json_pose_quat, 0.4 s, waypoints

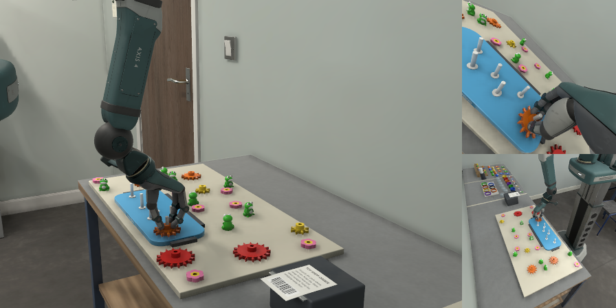R 431 91 51, 0 0 -100, 98 20 0, 11, tips 15 33 124, 24 59 125, 7 59 125. Base. Camera 212 -945 503, 32 91 -27, 94 -34 0
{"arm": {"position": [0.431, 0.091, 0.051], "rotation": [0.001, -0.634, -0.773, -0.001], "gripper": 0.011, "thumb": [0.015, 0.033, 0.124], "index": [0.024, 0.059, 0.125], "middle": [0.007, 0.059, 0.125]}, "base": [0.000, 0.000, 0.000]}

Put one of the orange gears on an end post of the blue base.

{"arm": {"position": [0.432, 0.091, 0.053], "rotation": [0.000, -0.634, -0.773, -0.001], "thumb": [0.015, 0.031, 0.124], "index": [0.024, 0.060, 0.125], "middle": [0.006, 0.060, 0.125]}}
